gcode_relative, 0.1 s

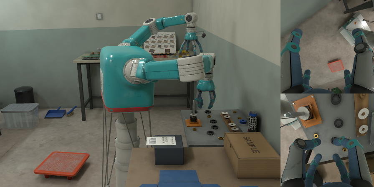R 342 -322 129, 0 0 -100, 25 -97 0, 42, tips 0 -27 123, 27 0 123, 0 28 123, -27 0 123. L 489 274 296, 0 0 -100, 0 -100 0, 126, tips 0 73 123, 73 0 123, 0 -73 123, -73 0 123. Base. Camera -206 -1588 583, 18 95 -28, 98 -19 -4

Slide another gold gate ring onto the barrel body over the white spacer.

T1 G91 G1 X5.3 Y-23.8 Z-8.2 A0.1 B0.0 C-1.5 S41.6
